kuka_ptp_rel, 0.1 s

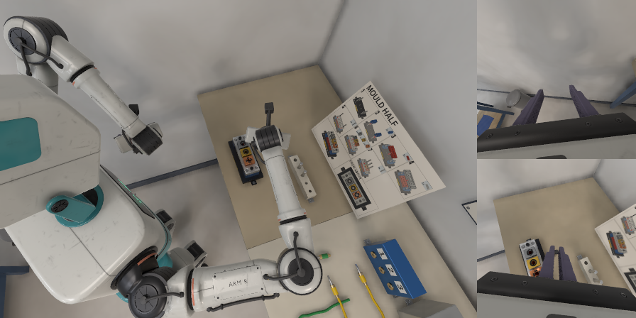R joints 102 43 -92 98 -96 66 28, 595 -134 1055, 47 26 -84, 50 -87 1, 11. L joints 142 9 -123 128 -53 95 162, 274 227 1066, 1 73 -69, 96 -21 -20, 67. Torso joints 372. Base. Camera 205 -334 1780, 32 27 -91, 67 -75 1

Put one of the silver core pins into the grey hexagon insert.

R: PTP_REL {A1 0.23, A2 -2.01, A3 0.03, A4 1.76, A5 -1.32, A6 0.64, A7 4.04}
R: GRIP(0.0)
